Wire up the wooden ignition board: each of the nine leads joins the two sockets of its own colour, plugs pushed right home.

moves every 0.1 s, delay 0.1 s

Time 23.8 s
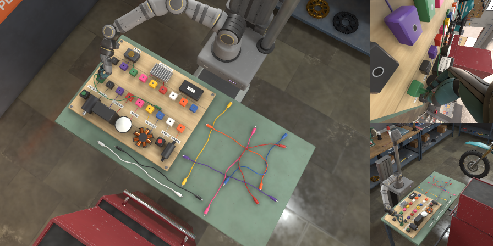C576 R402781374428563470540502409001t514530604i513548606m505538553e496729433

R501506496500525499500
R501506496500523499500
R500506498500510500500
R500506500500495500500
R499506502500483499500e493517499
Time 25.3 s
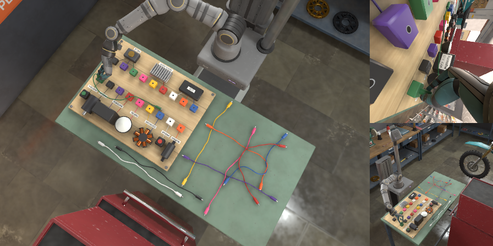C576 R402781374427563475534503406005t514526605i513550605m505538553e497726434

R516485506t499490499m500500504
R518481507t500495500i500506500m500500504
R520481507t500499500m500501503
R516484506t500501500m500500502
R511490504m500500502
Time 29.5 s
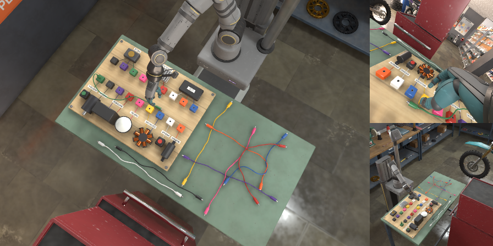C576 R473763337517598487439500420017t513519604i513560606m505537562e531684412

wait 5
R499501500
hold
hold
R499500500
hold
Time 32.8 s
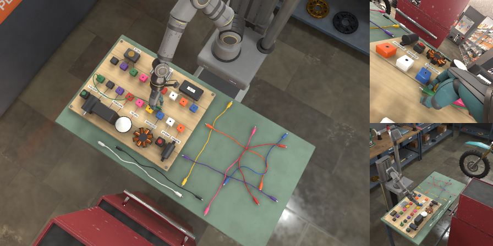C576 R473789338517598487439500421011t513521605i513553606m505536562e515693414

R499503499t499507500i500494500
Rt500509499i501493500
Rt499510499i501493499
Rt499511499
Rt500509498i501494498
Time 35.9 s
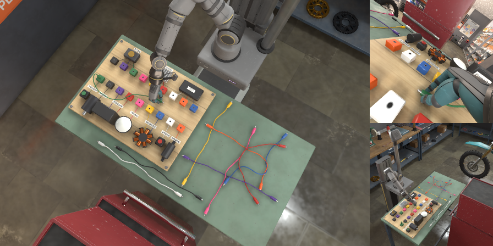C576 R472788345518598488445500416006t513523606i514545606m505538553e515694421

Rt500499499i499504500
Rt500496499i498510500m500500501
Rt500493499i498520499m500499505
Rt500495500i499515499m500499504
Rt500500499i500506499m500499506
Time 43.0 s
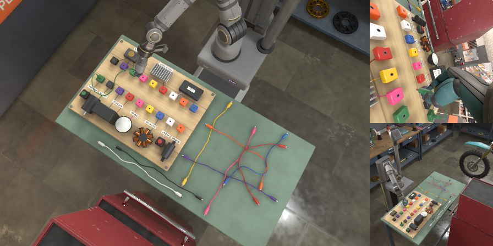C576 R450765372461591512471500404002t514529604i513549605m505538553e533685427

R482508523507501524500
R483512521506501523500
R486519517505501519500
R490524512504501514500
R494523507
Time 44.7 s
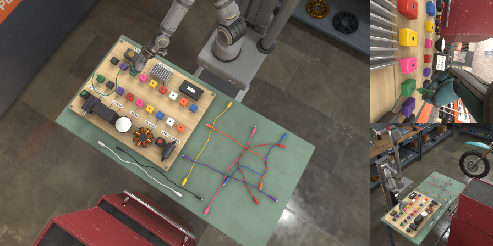C576 R442776382433572520469498405002t514529604i513549605m505538553e528689432

R500507500
R500507500
R500506500
R500506500500498499500
R500506501500492499500
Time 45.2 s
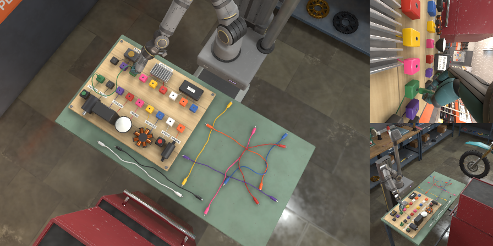C576 R442778382434573519469497405002t514529604i513549605m505538553e525691434

R500506502500484499500t501509498i502491497
R500506503500479500500t501511497i502488496
R499505504500476500500t502513496i502486495
R498504504500475500500t504514495i503484494
R498504504500474500500t504516494i503482493
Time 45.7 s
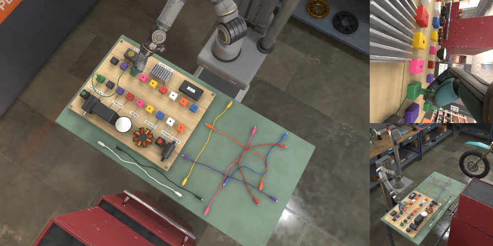C576 R442780382432573504492497400001t511530604i513550605m505538553e524699447

R498504504500475500500t505518493i504480491
R498504504500478500500t505517493
R498504502500491500500
R499504500500506500500
R500505498500518499500
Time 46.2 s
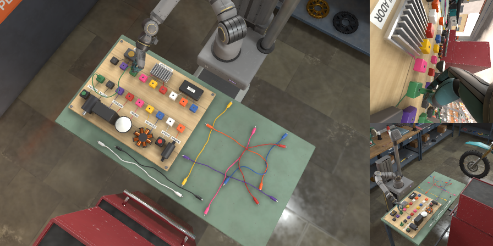C576 R442780383433573485518497402001t512531603i513550605m505538553e523717461

R500505497500523499500
R500505498500525499500
R500505498500526499500
R500505498501526499500
R499505499501524500500
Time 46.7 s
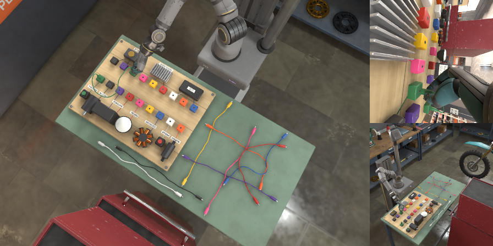C576 R442780382432573506488496401001t511530603i513549605m505538553e523702449

R499505500501511500500t508517493i504481492
R498504502500497500500
R498504503500491499500
hold
hold
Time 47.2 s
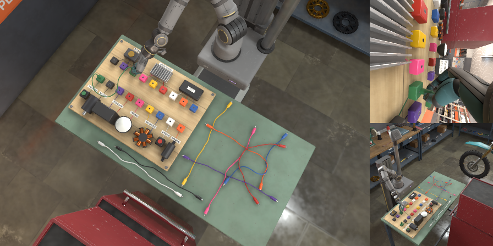C576 R442781382432573511480497402001t512530603i513549605m505538553e523695440

hold
hold
R500505501500492500500t506521491i504478490
R500506502500485500500t507527487i506473486
R499506503500478500500t507528486i506472485
R498505504500476499500
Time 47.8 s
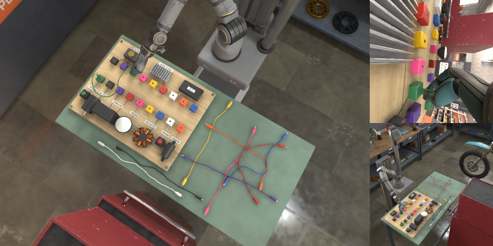C576 R442781382432573506488497401001t513530603i513549605m505538553e523700446

R498505504500475499500
R498505504500477500500
R499506502500489500500
R499506500501504500500
R500507498501517499500i506471484
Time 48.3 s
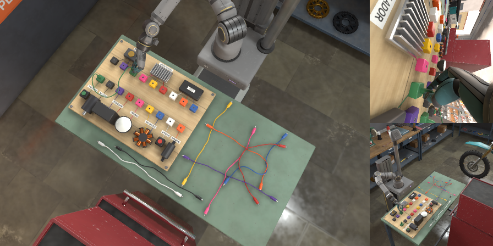C576 R441781383433572485517496402000t513531603i513549605m505538553e523719462

R501507497501523499500
R501508496500525499500
R500508497500523499500
R499507499500510499500t505528486i506471483
R499507501501496499500
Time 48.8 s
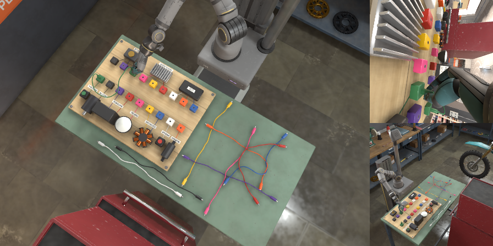C576 R442782382431573503491496400000t510530603i513548605m505538553e522702449

R499507503501483499500
R498507504501479499500
R498505503501483500500
R498503502t505522491i504478490
R498501500t501508498i501492498
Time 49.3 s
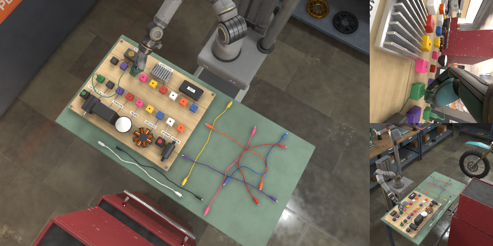C576 R442782383432573494505497400000t509530603i513548605m505538553e523712457

R498500500500498499500t499499500i500500499
R498500499t499498500i500500499
Rt500498499i500501499
Rt500498500i500501500
R499499500t501494500i500505500m500500501
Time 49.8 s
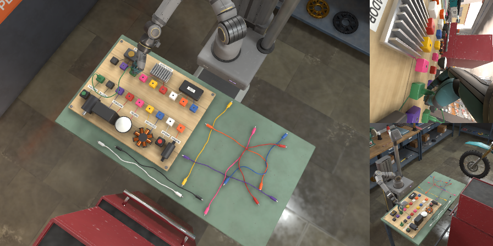C576 R442782383432573491509497400004t509528603i513551605m505538553e523715459

Rt502494501i500507501m500501503
Rt503495501m500499504
R500500499i500502501m500498506
Rt502497500i500502500m500499506
R503496499m500500505
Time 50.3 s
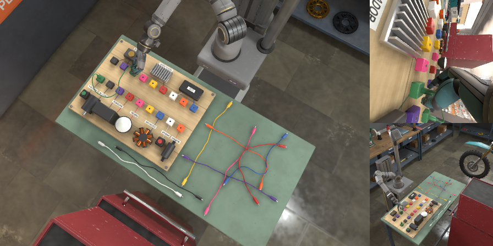C576 R441782383432573491509497400014t511521604i513558606m505537557e523715460

R507492500t501498500m500500502
R512487501m500500501
R515483502m500500501
R518480502
R518478502
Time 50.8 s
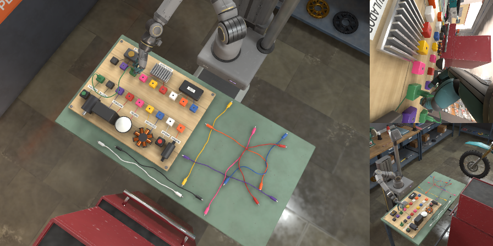C576 R444778383432573491509497400016t513519604i513559605m506537562e526712460

R515482502
R509488501
R505495500
hold
hold
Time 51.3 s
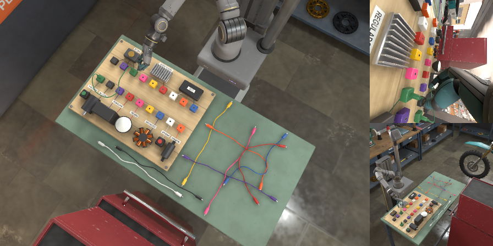C576 R450772384432573491509497400017t513519604i513559605m506537562e533709461

hold
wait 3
Re501493495
Re501488491
hold
Re501486489
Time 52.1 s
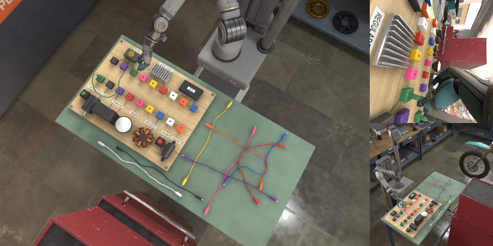C576 R450772384432573491509497401017t513519604i513559605m506537562e533707460

Re501486488
hold
Re501487488
R502489500
R506472501
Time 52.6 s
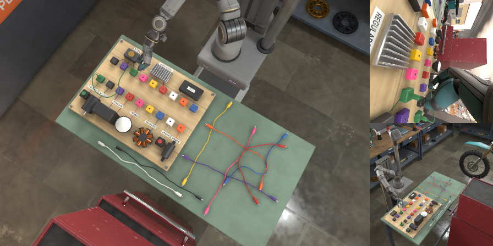C576 R450772384432573491509497401017t513519604i513559605m506537562e533702456

R510457501
R513449501e538473483
R514447501
R514446501
R511457500
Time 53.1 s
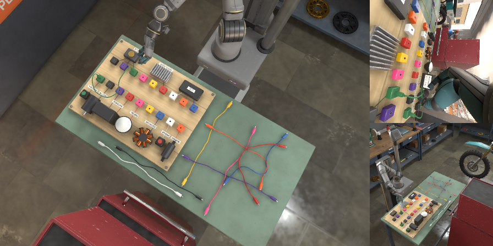C576 R454755385432573491509497400017t513519604i513559605m506537562e544693450

R507473500
hold
hold
hold
hold
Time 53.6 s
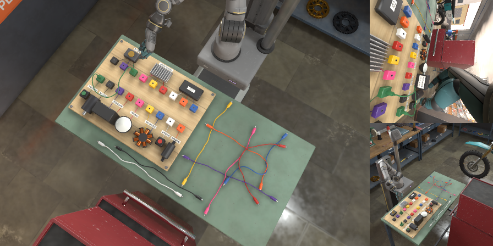C576 R457746385432573491509497400017t513519604i513559605m506537562e552689446

B501501500
B507509500
B517520500
B526529501
B527530501
B520522501
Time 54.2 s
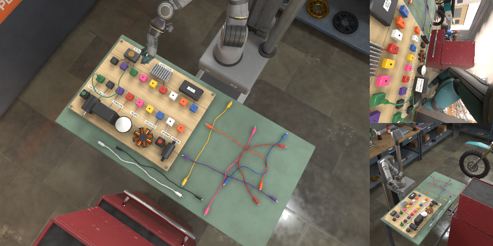C576 R459746376432573491510496401017t513519604i513559605m506537562e554689438

hold
hold
hold
hold
hold
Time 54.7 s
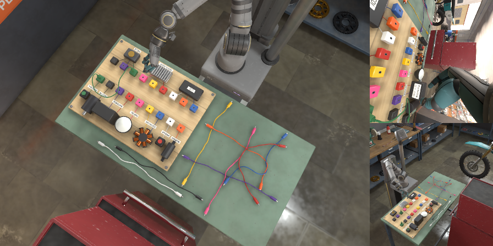C576 R461746369432573491510496401017t513519604i513559605m506537562e556690431

hold
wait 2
R498497498500501500500
R495490496500503499500
R491480492499505499500
R487470486498508498500
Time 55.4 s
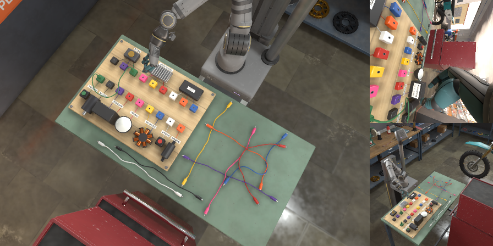C576 R460744368432573492508496400017t513519604i513559605m506537562e556689430

R485460477496510497500
R485452464495511496500
R487446448493512494500
R493445430491511492500e496482439
R501449410489509490500e495486431
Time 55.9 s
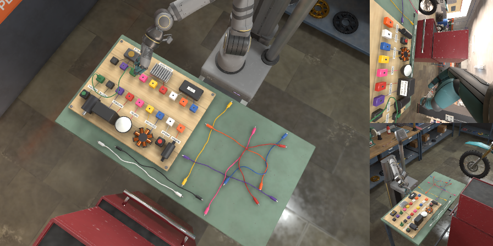C576 R455727357436577497494491401017t513519604i513559605m506537562e556683417

R511458391487507486500
R523472374485505482500
R536490362484503476500
R549508356484502471500e485515422
R560526357485500465500e482523424
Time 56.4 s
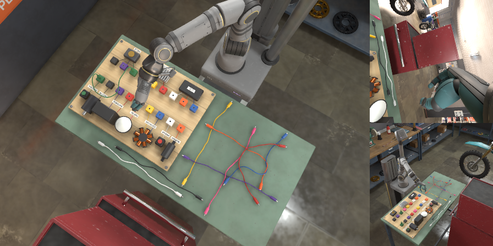C576 R461714312454588487481476405017t513519604i513559605m506537562e552680388

R568540364486500460500e479530430
R574551377488500455500e479537435
R576555392490502453500e480541441
R574554408492503452500e481544449
R569550425494503453500e482543457
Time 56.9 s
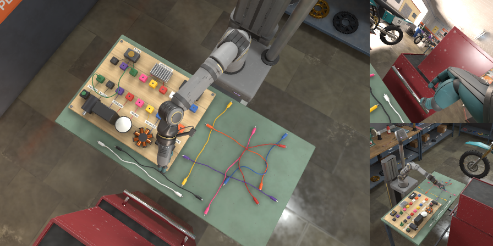C576 R489731260506596471465475410017t513519604i513559605m506537562e544692360

R560543440496504456500e484542465
R550535454498504460500e486538472
R539527466499504466500
R528519476499503474500
R519513485499502482500
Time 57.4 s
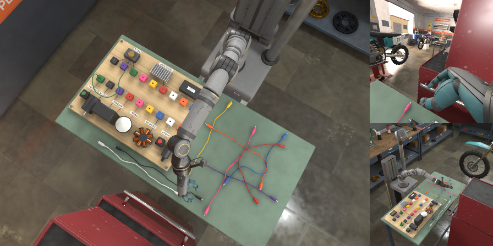C576 R512746237553577465451495413017t513519604i513559605m506537562e537708346

R510506492499501490500
hold
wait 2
R499500501
hold
R499505501
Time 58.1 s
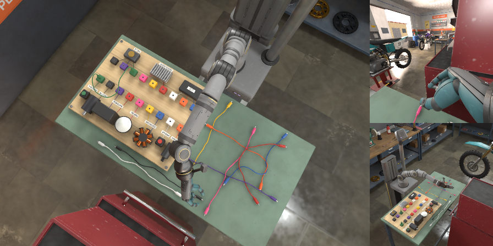C576 R516748234562570464449500414017t513519604i513559605m506537562e536712343

R499521501
R499537500
R500545500
R500543500
R500535501
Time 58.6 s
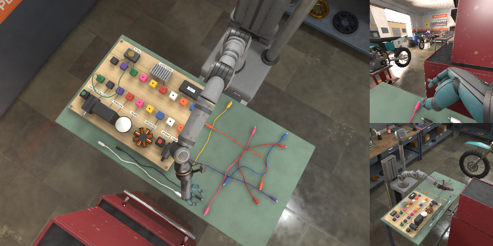C576 R516759234562570464450500414017t513519604i513559605m506537562e535714343

R499526501
R499516501
R500510501
hold
hold
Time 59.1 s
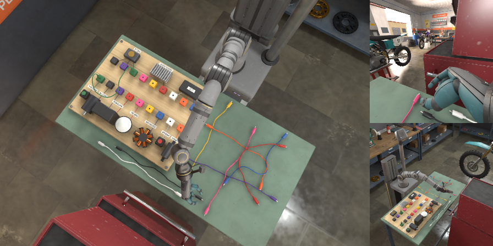C576 R516768234562570464449500414017t513519604i513559605m506537562e533717342

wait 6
R499498501
hold
hold
hold
R500513500500501500500
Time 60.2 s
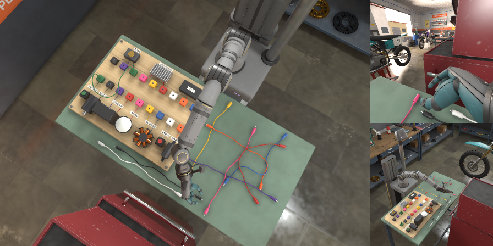C576 R516768235562570464449500414017t513519604i513559605m506537562e533717342

R500528500
R500544500501502501500
R500550500501503501500
R500548500
R500541501
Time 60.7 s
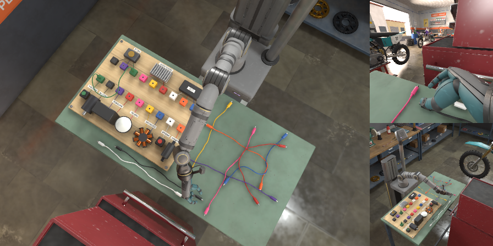C576 R516781234560571463448500415017t513519604i513559605m506537562e532721341

R500530501
R500520501
R499511500
R499507500
hold
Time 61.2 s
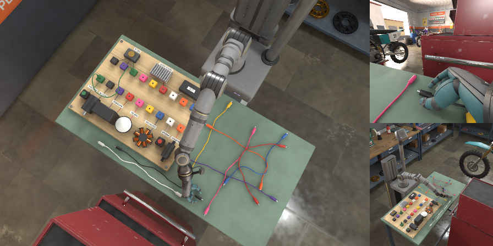C576 R516791234560571462447500415017t513519604i513559605m506537562e530727339

hold
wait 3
R499502501
R499505502t500502500i500497500
Rt500505500i500495500
Ri500495500
